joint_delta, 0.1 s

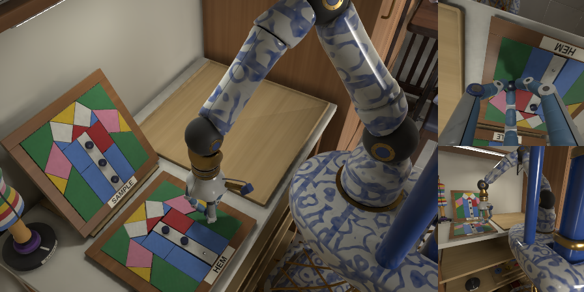R joints -9 32 52 117 -36 48 -3, 312 308 60, 1 -1 -100, 9 100 -1, 15, tips 0 -14 146, 14 9 146, -14 7 147. Torso joints 528. Base. Camera -59 680 845, 46 -51 -73, -75 -66 -1

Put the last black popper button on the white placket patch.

R412521487468496509565486t500505498i495497497m506497497 B500500500
